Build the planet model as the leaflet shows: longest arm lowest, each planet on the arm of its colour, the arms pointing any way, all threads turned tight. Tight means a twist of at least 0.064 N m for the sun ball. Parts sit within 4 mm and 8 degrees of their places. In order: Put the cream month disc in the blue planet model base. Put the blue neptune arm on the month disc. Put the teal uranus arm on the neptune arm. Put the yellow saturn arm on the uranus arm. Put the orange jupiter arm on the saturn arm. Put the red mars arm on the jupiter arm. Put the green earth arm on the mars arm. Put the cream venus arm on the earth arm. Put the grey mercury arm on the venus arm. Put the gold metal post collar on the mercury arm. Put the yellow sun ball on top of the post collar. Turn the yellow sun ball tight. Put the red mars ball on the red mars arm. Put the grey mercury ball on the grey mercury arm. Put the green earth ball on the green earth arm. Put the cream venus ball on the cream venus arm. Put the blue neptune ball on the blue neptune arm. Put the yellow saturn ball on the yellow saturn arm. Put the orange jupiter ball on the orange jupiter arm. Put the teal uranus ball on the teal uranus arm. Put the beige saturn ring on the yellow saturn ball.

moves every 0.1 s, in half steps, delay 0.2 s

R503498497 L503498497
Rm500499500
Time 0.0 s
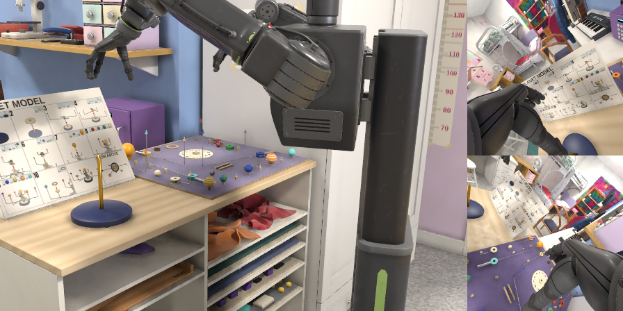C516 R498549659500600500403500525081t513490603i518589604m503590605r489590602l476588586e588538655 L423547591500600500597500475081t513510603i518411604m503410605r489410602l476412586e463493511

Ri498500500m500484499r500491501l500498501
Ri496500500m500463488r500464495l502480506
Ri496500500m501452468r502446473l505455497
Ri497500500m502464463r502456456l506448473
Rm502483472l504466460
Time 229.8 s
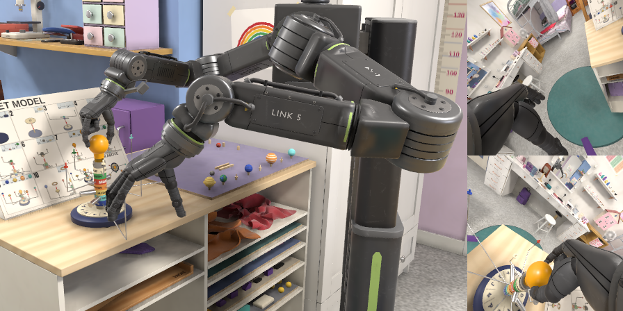C516 R418583568500600500424500435027t513511604i513564605m505537555r492534550l482533545e483551640 L467578444500600500600500503081t513510603i518411604m503410605r489410602l476412586e565543436

hold
Rm500501499r500501499l500501499
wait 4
Rr500501499l500501499
hold
hold
Rt500504500i500496500m500500501r500499501l500499501
Rt500496500i500504500m500500502r500499502l500499502
Rt498495500i502505500r500499503
Rt492497500i508503500m500500502l501500502
Rt485502500i514498500m500500502r500500502
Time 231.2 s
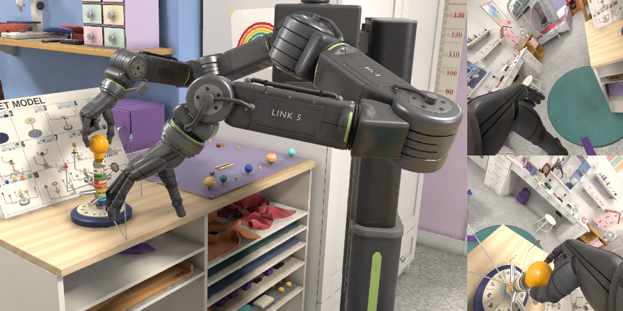C516 R418583568500600500424500435029t512510604i512565605m505538554r492534548l482534544e483551640 L467578444500600500600500503081t513510603i518411604m503410605r489410602l476412586e565543436

Rt483506500i517494500r500500502l501500502
Rt488508500i512492500m500500502
Rt496509500i504491499
Rt504512501i497489499r500500501
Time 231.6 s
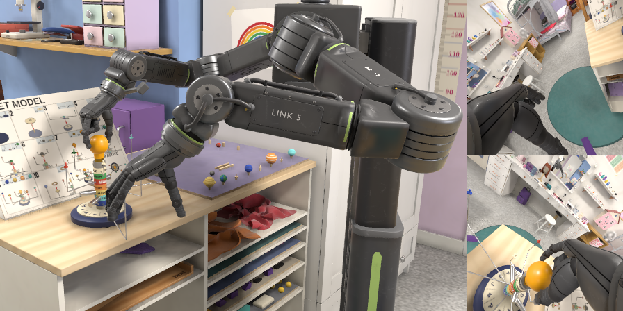C516 R418583568500600500424500435030t499509604i526566606m505538556r492534551l482534546e483551640 L467578444500600500600500503081t513510603i518411604m503410605r489410602l476412586e565543436

Rt507513500i494488498m500500501
Rt509508501i494492499
Rt509507500i494493498l500499501
Rt510506500i492493498
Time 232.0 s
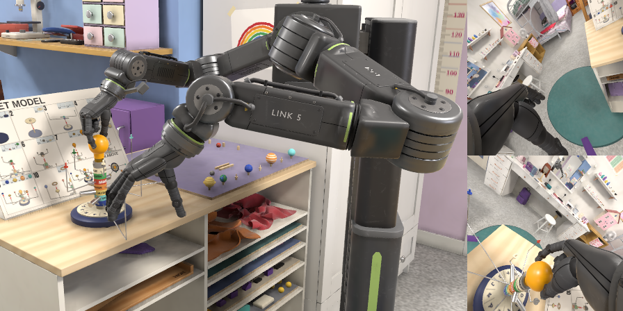C516 R418583568500600500424500435017t495518605i530558605m505538558r492534552l482534547e483551640 L467578444500600500600500503081t513510603i518411604m503410605r489410602l476412586e565543436

Rt511506499i492493498r500500501
Rt512507499i491493498
Rt513508499i491493498
Rt512509498i491492498
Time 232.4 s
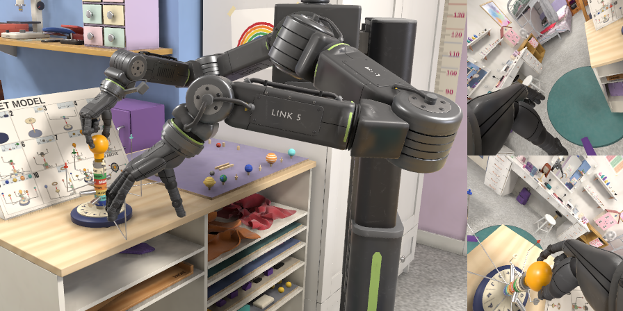C516 R418583568500600500424500435022t500515605i526561605m505538558r492534553l482533548e483551640 L467578444500600500600500503081t513510603i518411604m503410605r489410602l476412586e565543436

Rt511510498i492491498
Rt509511498
Rt504499500i497501500
Rt502496500i499504501m500500501
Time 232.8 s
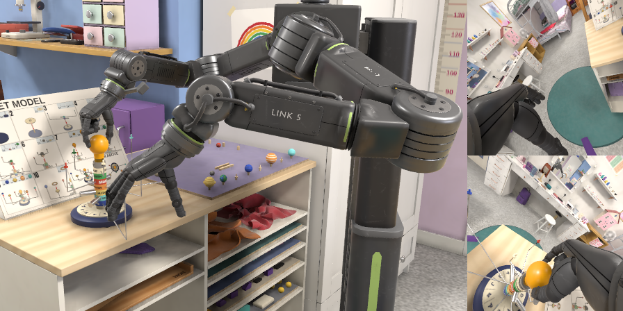C516 R418583568500600500424500435027t511511604i514564605m505538558r492534553l482533548e483551640 L467578444500600500600500503081t513510603i518411604m503410605r489410602l476412586e565543436

Rt500496500i499505500
R503500500t495497500i505503500
Rt486500500i512500500
Rt481505500i518495500
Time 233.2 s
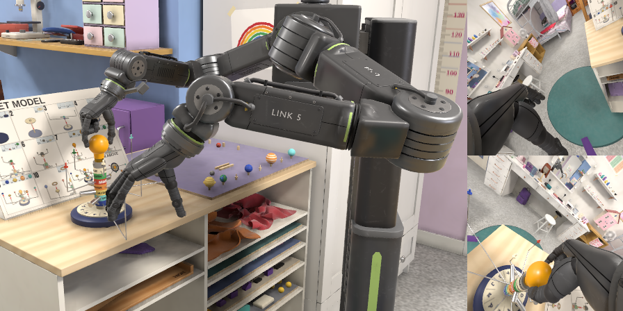C516 R418583568500600500424500435032t515508604i511567606m505538559r492534553l482533548e483551640 L467578444500600500600500503081t513510603i518411604m503410605r489410602l476412586e565543436

Rt482507499i517493500
Rt491509500i509492500
Rt501511500i500490499
Rt507513500i494488498
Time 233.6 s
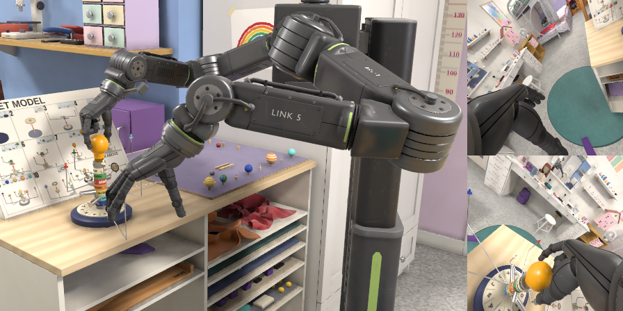C516 R418583568500600500424500435027t495512604i531563606m505538559r492534553l482533548e483551640 L467578444500600500600500503081t513510603i518411604m503410605r489410602l476412586e565543436

Rt509509501i493490498
Ri494492498
Rt509507500i493492498
Rt511507500i493493498
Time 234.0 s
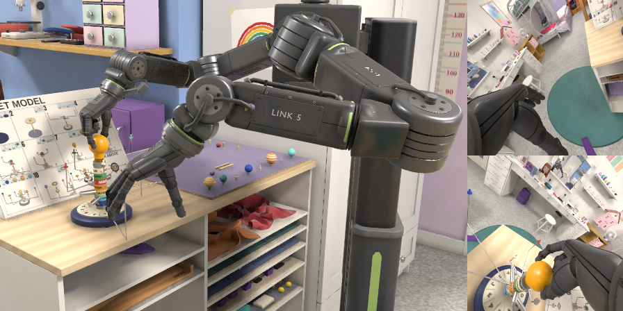C516 R418583568500600500424500435018t495517604i530558605m505538559r492534553l482533548e483551640 L467578444500600500600500503081t513510603i518411604m503410605r489410602l476412586e565543436

Rt512507499i491493498
Rt513508499i490493498
Rt513509499i490492498
Rt512511498i492491498
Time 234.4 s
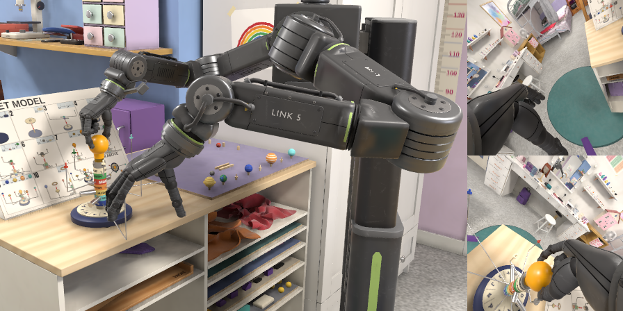C516 R418583568500600500424500435024t500513605i525561605m505538559r492534553l482533548e483551640 L467578444500600500600500503081t513510603i518411604m503410605r489410602l476412586e565543436

Rt511512498i495490498
Rt506501500i496500500
Rt504498500i497503500
Rt503497500i498505500
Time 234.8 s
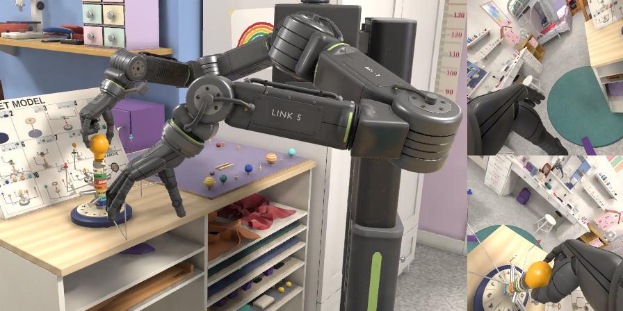C516 R418583568500600500424500435028t510510604i513564605m505538559r492534553l482533548e483551640 L467578444500600500600500503081t513510603i518411604m503410605r489410602l476412586e565543436

Rt499497500i502504500
Rt490499500i509501500
Rt483503500i516497500
Rt481507499i518493500
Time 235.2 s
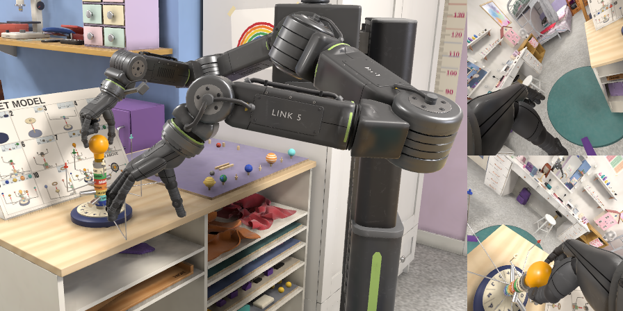C516 R418583568500600500424500435033t514508604i511569605m505538559r492534553l482533548e483551640 L467578444500600500600500503081t513510603i518411604m503410605r489410602l476412586e565543436

Rt488508500i512492500
Rt497510500i503490499
Rt505512501i496489499
Rt508513500i494489498
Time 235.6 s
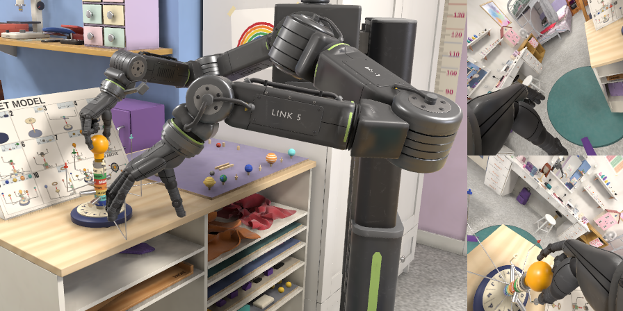C516 R418583568500600500424500435026t494512604i531563606m505538559r492534553l482533548e483551640 L467578444500600500600500503081t513510603i518411604m503410605r489410602l476412586e565543436

Rt509508501i494491499
Rt510507500i494492498
Rt510507500i492492498
Rt512507500i491493498
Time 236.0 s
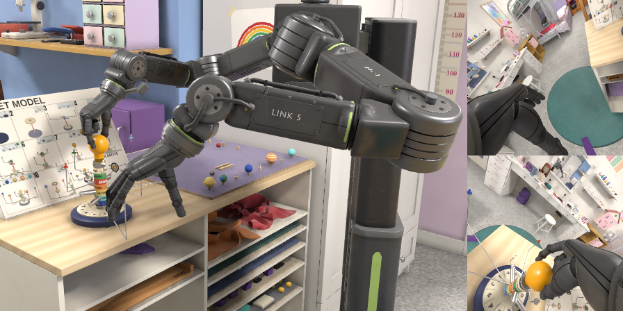C516 R418583568500600500424500435019t496517604i529559605m505538559r492534553l482533548e483551640 L467578444500600500600500503081t513510603i518411604m503410605r489410602l476412586e565543436

Rt514507499i490493498
Rt515508499i490493498
Rt515509499i491492498
Rt514510499i492491498
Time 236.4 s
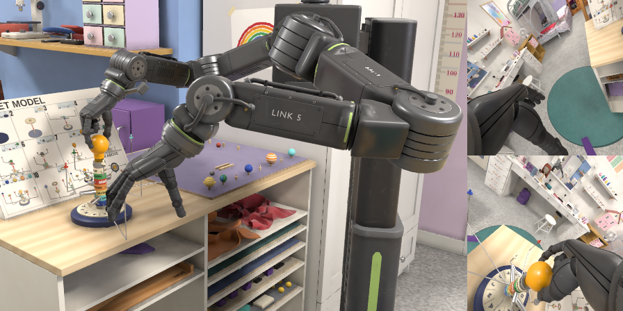C516 R418583568500600500424500435024t501513604i522562606m505538559r492534553l482533548e483551640 L467578444500600500600500503081t513510603i518411604m503410605r489410602l476412586e565543436

Rt513510499
Rt510507499i497493499
Rt509501500i497500500
Rt509495500i497505500
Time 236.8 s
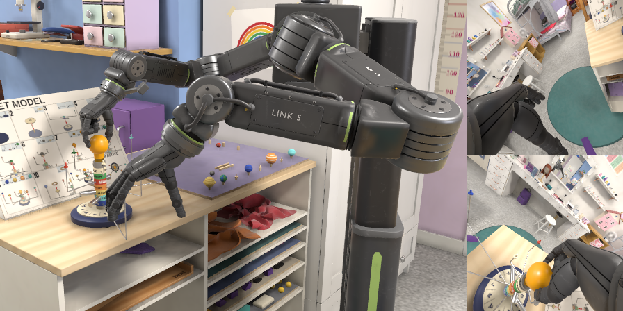C516 R418583567500600500424500434026t506512604i514563605m505538559r492534553l482533548e483551640 L467578444500600500600500504081t513510603i518411604m503410605r489410602l476412586e565543436

hold
Rt503497501i499503500
R503498500500500500500i501502500
R503498500t498499500
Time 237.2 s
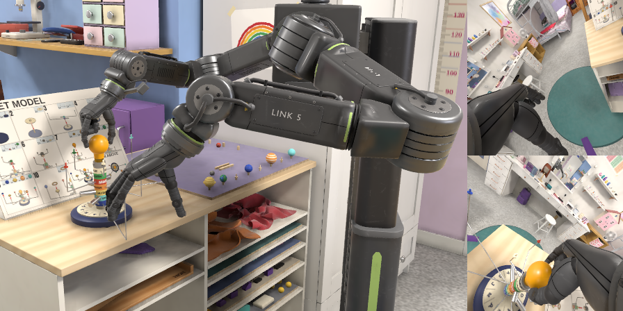C516 R418583568500600500424500435033t514508604i511568605m505538559r492534553l482533548e483551640 L467578444500600500600500503081t513510603i518411604m503410605r489410602l476412586e564543436

Rt500500499i500499500
Rt499501500i500501500m500500501
Ri501501500m500499503r500500502l500500501
hold
R503494503t500497500i501505500l500500502
R503484503
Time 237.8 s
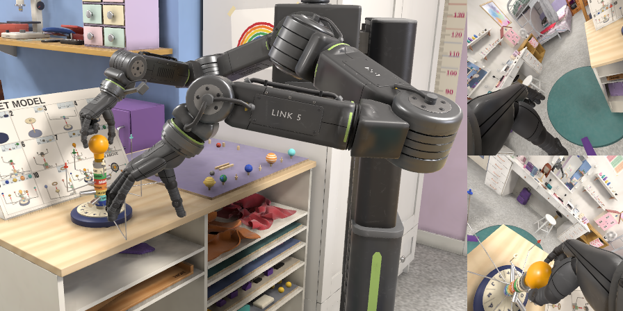C516 R418583568500600500424500435034t513507604i512570605m505537561r492534554l482533548e483551640 L467578444500600500600500503081t513510603i518411604m503410605r489410602l476412586e565543436

R503470510497502503500t500497500
R505460527490506503500
R507458552482510507500
R513468581478514508500
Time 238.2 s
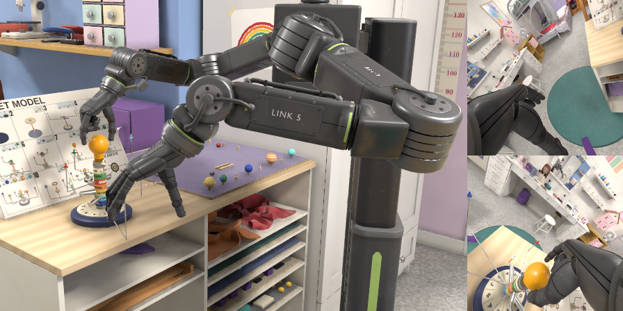C516 R418580569499600498423498436039t513504604i513574605m505537562r492534555l482533550e484550642 L467578444500600500600500503081t513510603i518411604m503410605r489410602l476412586e565543436

R515480605476516512500
R518496626475520513500
R521508639476520515500
R525520644478522514500e614496592
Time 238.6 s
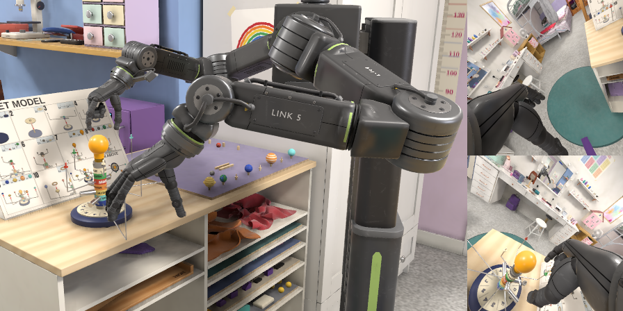C516 R419576581493599488419487442039t513504604i513574605m505537562r492534555l482533550e490551650 L467578444500600500600500503081t513510603i518411604m503410605r489410602l476412586e565543436

R526526646480522514500
R529534643483524514500
R532540640484528516500
R534546636490532516500
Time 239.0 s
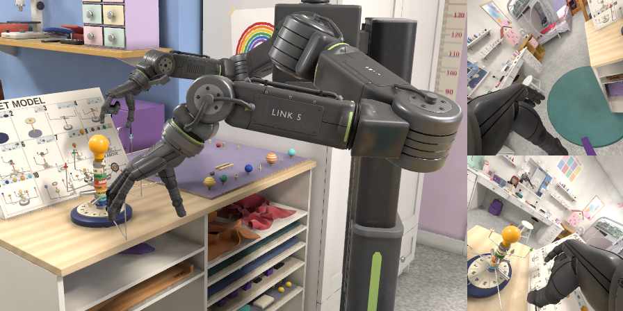C516 R423579603483596477415474455039t513504604i513574605m505537562r492534555l482533550e508551665 L467578444500600500600500503081t513510603i518411604m503410605r489410602l476412586e565543436

R539552630494536515500
R543558623497540513500
R547562615501542510500
R549564602504544507500
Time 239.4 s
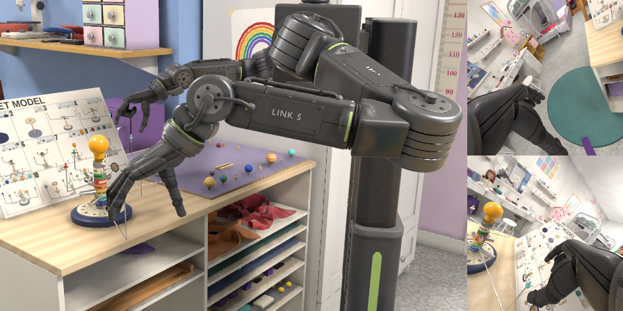C516 R428586625470592476411464473039t513504604i513574605m505537562r492534555l482533550e526548674 L467578444500600500600500503081t513510603i518411604m503410605r489410602l476412586e564543436

R548564591508546504500
R546564579511548501500
R543560573512550498500
R544558570512550495500
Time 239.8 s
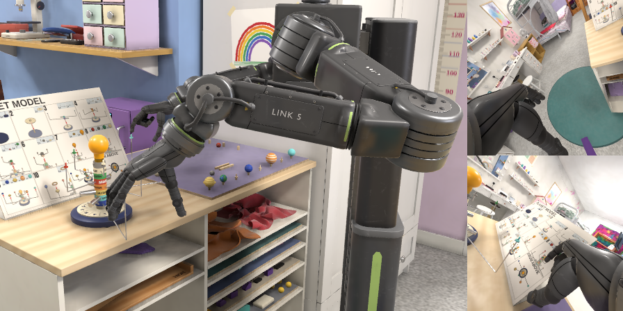C516 R436598644462592487408461497039t513504604i513574605m505537562r492534555l482533550e543551675 L467578444500600500600500503081t513510603i518411604m503410605r489410602l476412586e564543436

R544554570509550492500t500505500i500496500
R542550569509550489500t500511500i500490500
R540548569507550486500t500512500i500488500
R536544571506550485500t500501500i500498500
